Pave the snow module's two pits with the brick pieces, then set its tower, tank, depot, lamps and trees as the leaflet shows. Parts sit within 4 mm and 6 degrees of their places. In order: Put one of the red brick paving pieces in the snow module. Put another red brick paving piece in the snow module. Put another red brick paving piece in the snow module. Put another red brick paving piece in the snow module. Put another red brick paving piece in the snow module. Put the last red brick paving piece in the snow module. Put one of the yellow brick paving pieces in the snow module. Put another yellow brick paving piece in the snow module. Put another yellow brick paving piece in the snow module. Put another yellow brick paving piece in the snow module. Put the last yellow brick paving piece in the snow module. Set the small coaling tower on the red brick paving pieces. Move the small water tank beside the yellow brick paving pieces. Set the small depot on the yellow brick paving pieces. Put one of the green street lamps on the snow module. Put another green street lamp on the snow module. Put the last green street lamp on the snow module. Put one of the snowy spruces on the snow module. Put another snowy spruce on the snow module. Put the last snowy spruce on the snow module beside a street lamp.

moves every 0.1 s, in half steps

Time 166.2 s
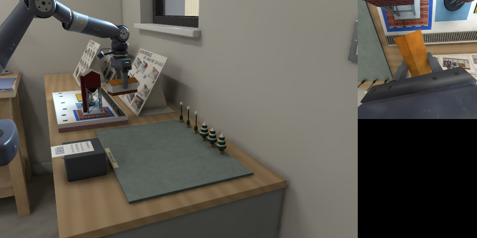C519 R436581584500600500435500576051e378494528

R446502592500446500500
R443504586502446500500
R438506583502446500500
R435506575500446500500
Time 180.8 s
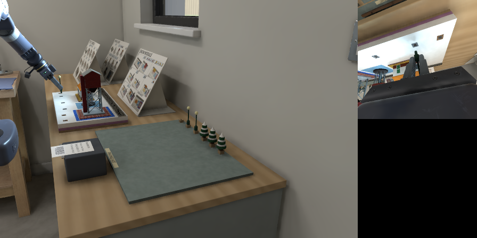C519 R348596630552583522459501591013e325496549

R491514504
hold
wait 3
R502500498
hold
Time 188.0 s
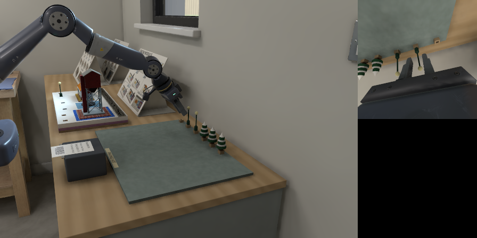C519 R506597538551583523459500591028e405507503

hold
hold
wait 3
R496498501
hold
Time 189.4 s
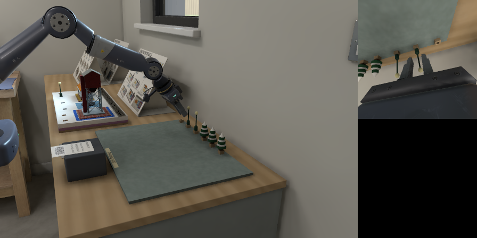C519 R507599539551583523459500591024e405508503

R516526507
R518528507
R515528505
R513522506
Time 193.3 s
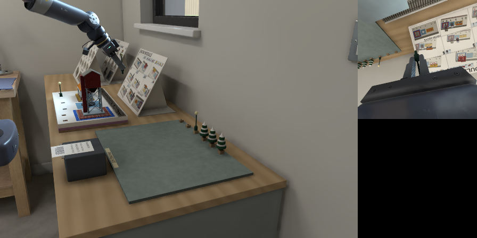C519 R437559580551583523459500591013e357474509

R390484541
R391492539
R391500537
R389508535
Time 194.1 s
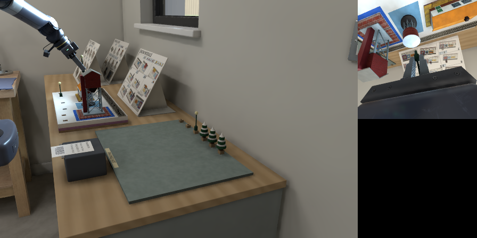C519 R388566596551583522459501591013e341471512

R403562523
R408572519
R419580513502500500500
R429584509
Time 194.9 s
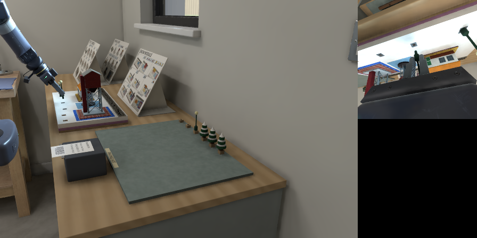C519 R361596601552583522460501592013e332481532

R496518499
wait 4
R502498498
hold
R502500498
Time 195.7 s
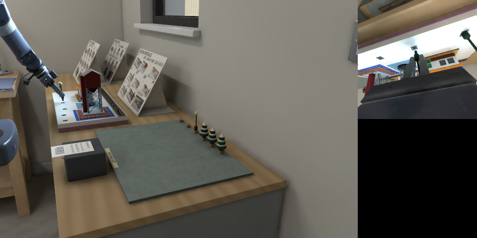C519 R361597601551583522460501591013e331482534

hold
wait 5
R501500496
R499506494498500502500
R499508494
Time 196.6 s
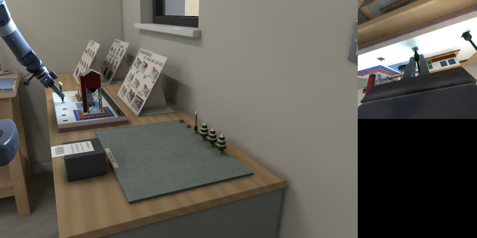C519 R361598600551584522460501591013e332483534

R502508498
R502506498
R500506498
R500508498
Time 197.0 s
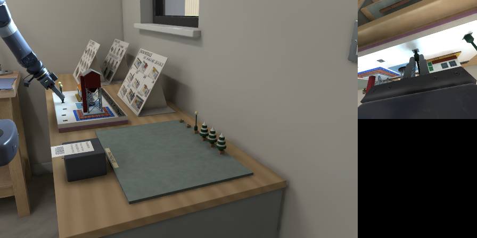C519 R361600600551584521460501591013e332483535

R500510498
R500508498
R500508498
R502508498
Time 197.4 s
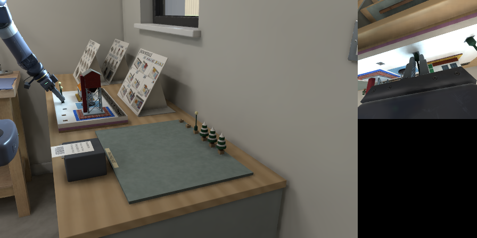C519 R361602600551584521460501591013e332485536

R502506498
R500504498
hold
hold
hold
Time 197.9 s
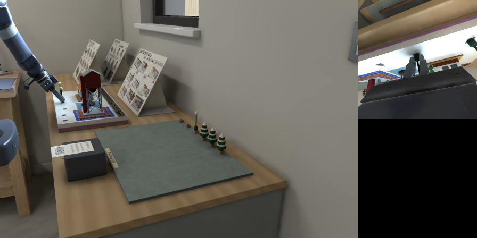C519 R361603600551584522460501591013e332485537

R502500498500500500512
hold
hold
R500498500
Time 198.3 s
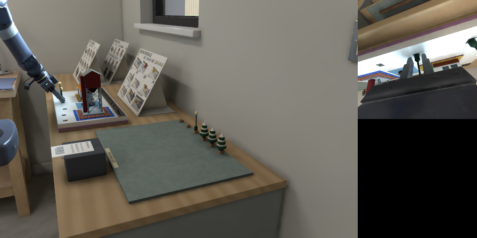C519 R361603600551584521460501591025e332485537

hold
hold
hold
R493484493
R483468487500500500503
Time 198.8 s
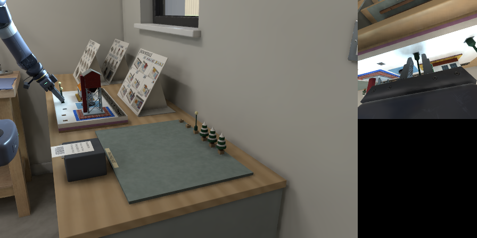C519 R360601599551584521460501591025e331484536

R481448473
R488436458
R510436433
R532442412
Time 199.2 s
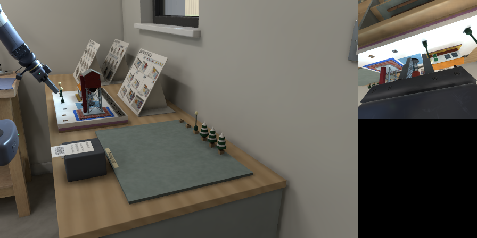C519 R359590591551583522459501591028e331476522

R549450403
R557458402
R563464405
R569468403
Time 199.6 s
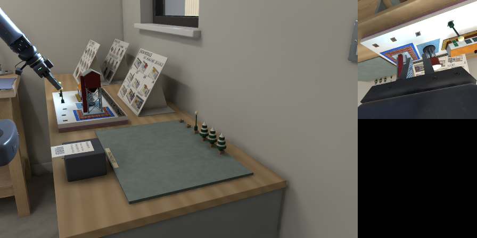C519 R372579567550584522459500591028e334468500

R574472407
R579476410
R583482413
R586486418
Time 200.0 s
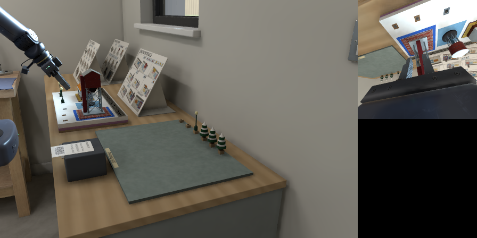C519 R390574548550584522459500591028e332466482

R591490424
R596492427
R601496430
R604500436
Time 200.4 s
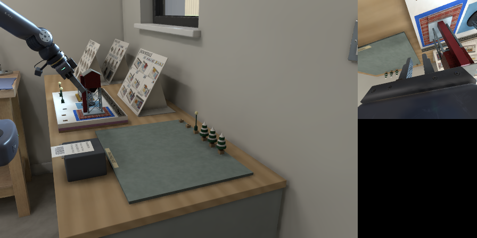C519 R411573533550583523459500591028e331466481

R607504443
R612506448
R613510454
R616514458500500498500
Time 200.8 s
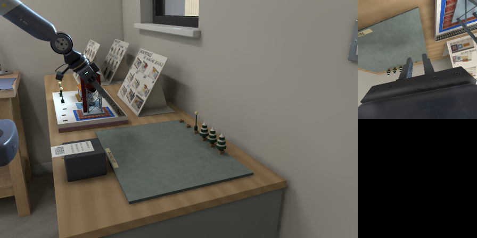C519 R435575522551583522460500592028e345467486

R618516465
R619518471
R620522477500500500500
R617526486
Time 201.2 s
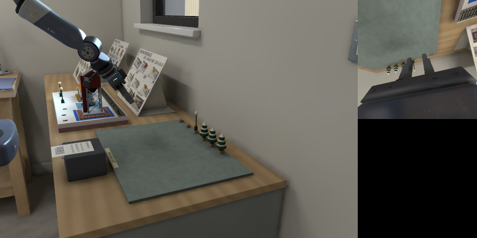C519 R460579516551583523460500591028e366473489

R617526492
R617528496
R615530505
R616534511
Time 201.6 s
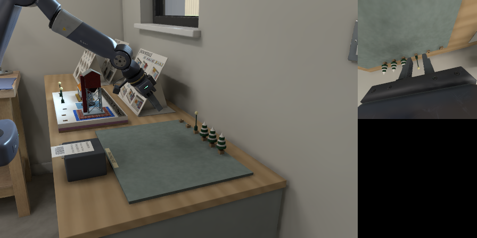C519 R483585516550583523459500591028e386485491

R610534514
R607536518
R590534522
R571530521
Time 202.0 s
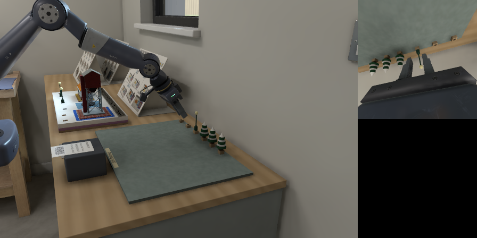C519 R507594520550583523460500591028e403501493

R548526517
R531522512
R514510508
hold
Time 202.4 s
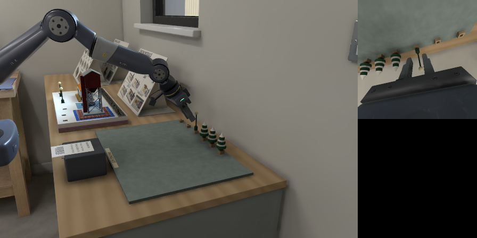C519 R513597522551583523459500591028e409510495

hold
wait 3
R498500498
hold
hold
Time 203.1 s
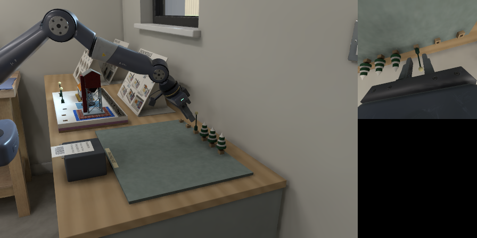C519 R513597522551583523460500591028e409510495

R498498500
hold
hold
hold
R498498498
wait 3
R505510503500500498496
R511520506
R516528507
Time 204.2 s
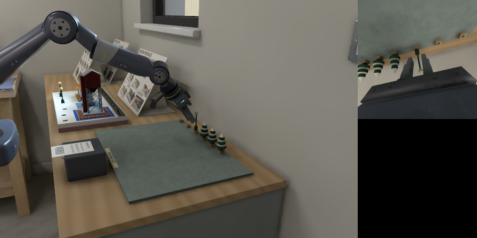C519 R514599523551583522460500591024e410512496

R518528507
R516526507
R513522506
R509514504
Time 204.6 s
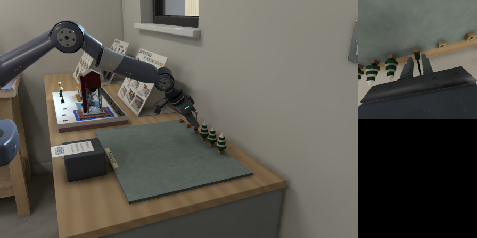C519 R518606524551583522459500591024e413519497

R505508503
R502504502
R500500500
hold
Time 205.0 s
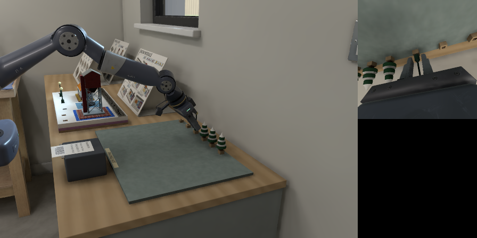C519 R519608525551583522459500591024e414521497

hold
R498498498500500500485
hold
hold
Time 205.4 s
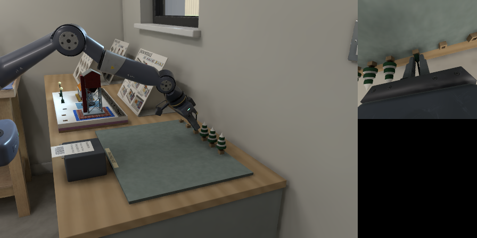C519 R519607525551583522459500591013e414521497

hold
hold
R500498500500500500496
R500498500500500500504
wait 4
R498480498
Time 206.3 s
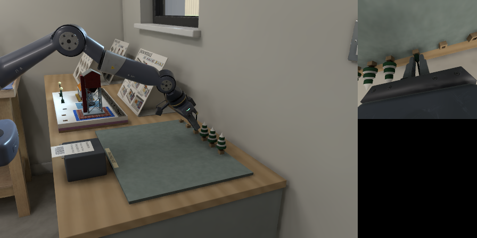C519 R519607525551583522459500591013e414521497

R492462500
R462452505
R429450509
R402452510
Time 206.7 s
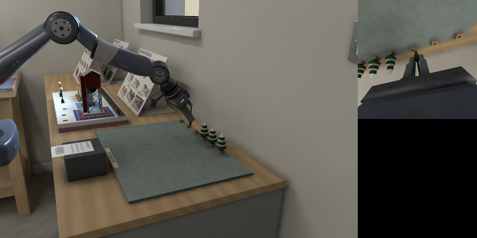C519 R511598526552583522460500591013e407509497

R388458509
R380460511
R379462509
R379466505
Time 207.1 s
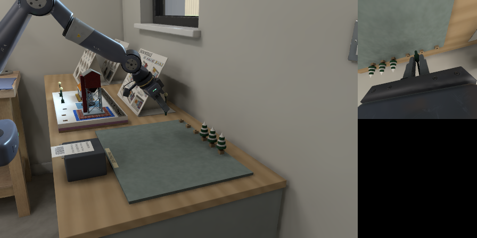C519 R490590528552583522460501592013e390489497

R376466503
R376468503
R378470503
R381472504
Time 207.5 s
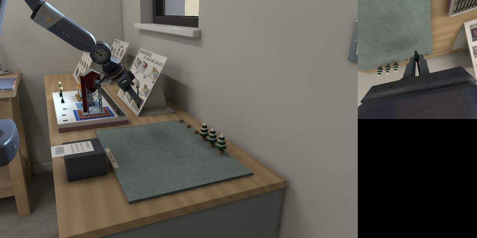C519 R460582529552583522460501591013e370476495

R377472505
R379476507
R380480511
R379484519
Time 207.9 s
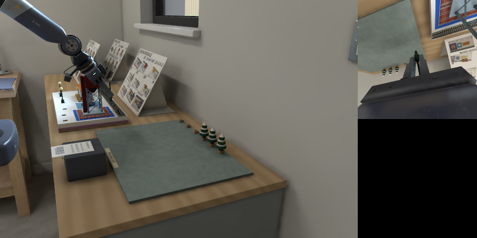C519 R433576531552583522459501591013e349468490

R379490527
R383500537
R385508546502500500500
R395516559
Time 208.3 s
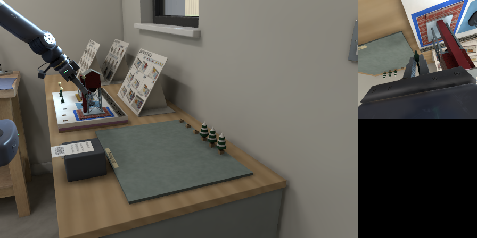C519 R409576537552583522459501591013e335466484

R403526569
R409534578
R418540585
R427546589
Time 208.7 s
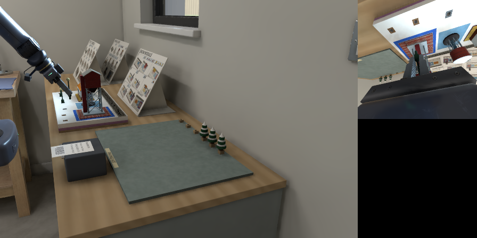C519 R386583555552583522459501591013e337467494

R434550590
R448548579
R460546567502500500500
R476538545
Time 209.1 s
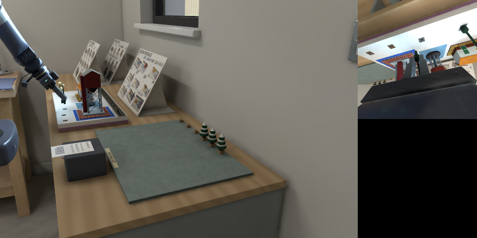C519 R374593572552583522460501592013e337472515

R485528527
R494514509
hold
hold
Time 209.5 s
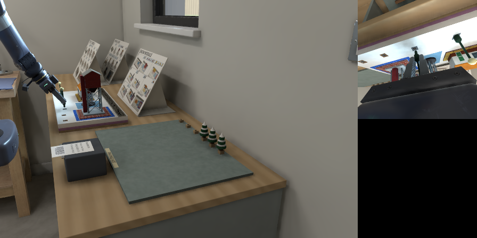C519 R372598575552583522460501591013e337475520

hold
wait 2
R504498499
hold
hold
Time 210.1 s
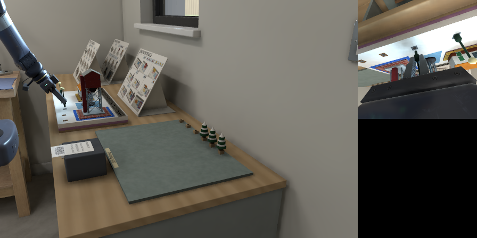C519 R372597575552583522460501591013e337475520

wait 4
R499502496
R499506496498500500500
R499508496
R500508498
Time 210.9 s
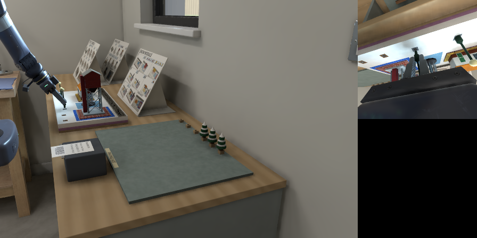C519 R372599575552583522460501591013e337475522

R500508498
R502508498
R501508496
R500508498
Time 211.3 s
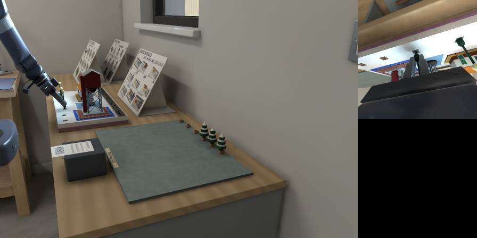C519 R372601575552583521460501591013e337476523

R500508498
R502508498
R502508498
R500506498
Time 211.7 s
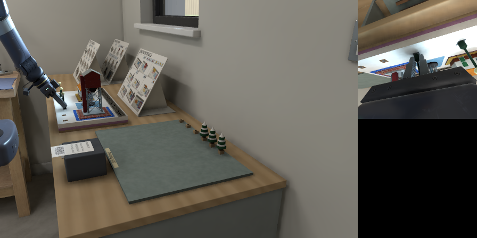C519 R372603575552583521460502591013e337477525

R500504498
hold
hold
R502500498500500500512
